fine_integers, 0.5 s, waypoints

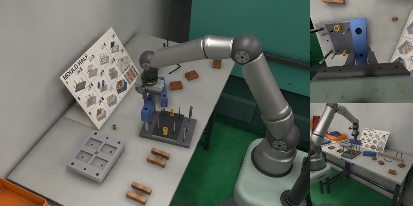R 582 17 1016, 0 -1 -100, 99 16 0, 30. Base. Camera 146 870 1991, 30 -63 -72, -90 -43 0
58156,1736,101628,20353,23869,-58,2991,0,0,0

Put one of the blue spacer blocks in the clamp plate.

58096,1668,97004,20343,23882,-47,19,2,10,0
